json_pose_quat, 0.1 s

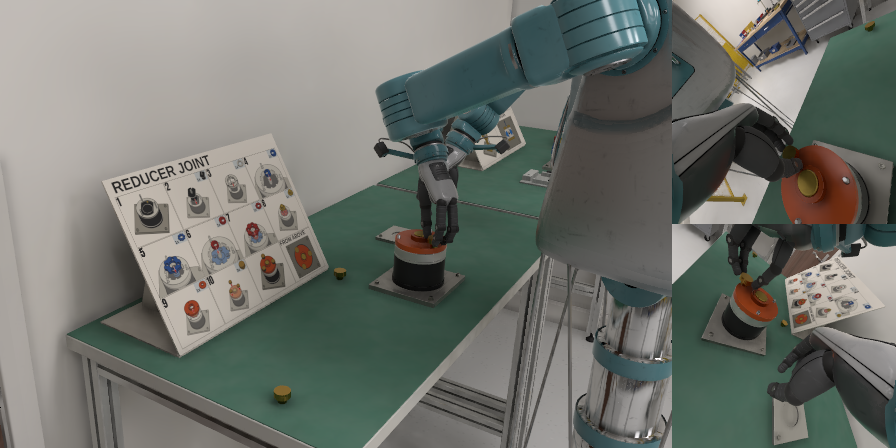R 491 -80 104, 0 0 -100, 26 97 0, 10, tips 16 29 124, 15 65 126, 7 43 74. L 368 75 121, 1 0 -100, 94 -34 1, 23, tips 18 -27 124, 24 -66 125, 6 -65 125. Base. Camera -364 1022 589, 68 -64 -36, -68 -73 3
{"right": {"position": [0.491, -0.080, 0.104], "rotation": [0.001, -0.129, -0.992, -0.001], "gripper": 0.010, "thumb": [0.016, 0.029, 0.124], "index": [0.015, 0.065, 0.126], "middle": [0.007, 0.043, 0.074]}, "left": {"position": [0.368, 0.075, 0.121], "rotation": [0.002, 0.820, 0.572, 0.002], "gripper": 0.023, "thumb": [0.018, -0.027, 0.124], "index": [0.024, -0.066, 0.125], "middle": [0.006, -0.065, 0.125]}, "base": [0.000, 0.000, 0.000]}

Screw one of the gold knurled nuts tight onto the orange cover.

{"right": {"gripper": 0.011, "thumb": [0.016, 0.028, 0.124], "index": [0.015, 0.065, 0.125]}, "left": {"rotation": [0.001, 0.708, 0.706, 0.003], "gripper": 0.024, "thumb": [0.018, -0.027, 0.125]}}
